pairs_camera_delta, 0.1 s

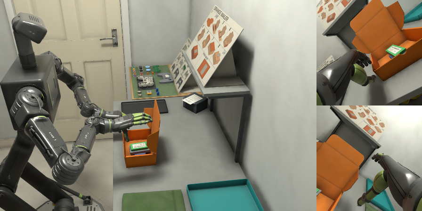R -86 112 1453, 67 53 52, 69 -70 -18, 96, tips 15 -28 114, 21 121 114, 4 122 115, -13 122 111, -28 116 94. L -191 128 1744, 50 73 46, -86 45 23, 40, tips 15 -19 124, 21 -74 125, 4 -74 125, -13 -75 122, -27 -77 109. Base. Camera 1850, -1 -86 -52

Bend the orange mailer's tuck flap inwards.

R: position x=+11 y=-35 z=+39 rotation rx=+0.5 ry=+3.2 rz=-0.5 thumb thumb_x=+0 thumb_y=+0 thumb_z=+0 index index_x=+0 index_y=+0 index_z=+0 middle middle_x=+0 middle_y=+0 middle_z=+0 ring ring_x=+0 ring_y=+0 ring_z=+0 little little_x=-1 little_y=+2 little_z=-3 | L: position x=+0 y=+0 z=+0 rotation rx=+0.1 ry=+0.0 rz=+0.0 grip=+1 thumb thumb_x=+0 thumb_y=+0 thumb_z=+0 index index_x=+0 index_y=+0 index_z=+0 middle middle_x=+0 middle_y=+0 middle_z=+0 ring ring_x=+0 ring_y=+0 ring_z=+0 little little_x=+0 little_y=+0 little_z=+0 | base forward=+0 left=+0 turn_left=+0.0
